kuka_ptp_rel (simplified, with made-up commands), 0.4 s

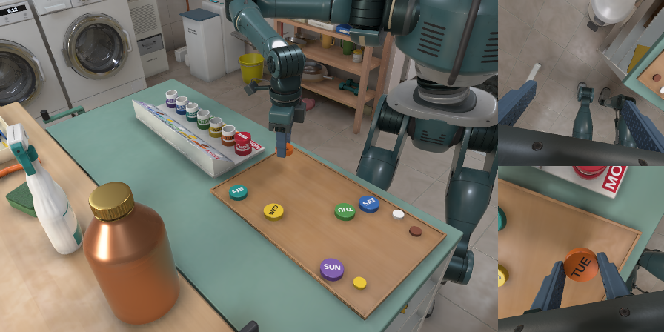R joints 99 75 -106 124 -93 82 -51, 362 -314 70, 1 -1 -100, -98 -18 -1, 41. L joints 115 51 -98 101 -72 98 -130, 446 243 234, 0 0 -100, 0 -100 0, 110. Torso joints 334. Base. Camera 1046 -31 596, -69 -38 -62, -45 89 -5

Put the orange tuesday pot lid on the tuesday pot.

R: PTP_REL {A1 0.68, A2 16.24, A3 4.22, A4 -6.72, A5 0.71, A6 5.83, A7 -30.37}
R: GRIP(39.9)
L: PTP_REL {A1 -0.03, A2 -0.01, A3 -0.01, A4 -0.06, A5 -0.01, A6 -0.01, A7 -0.05}
